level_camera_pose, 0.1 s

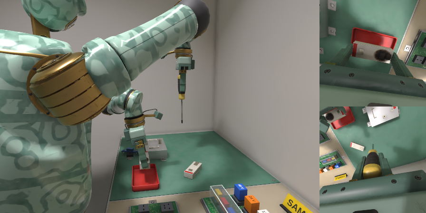R 88 79 778, -5 100 -1, -1 1 100, 29. L -65 302 625, 17 99 2, 13 0 -99, 92. Base. Camera 388, -1 19 98, 100 3 0
R522520444495600499499501600029 L484576406517599502513500401092 B500500500

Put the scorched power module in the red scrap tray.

R522520445495600499499500600000 L484577406517599502513500401082
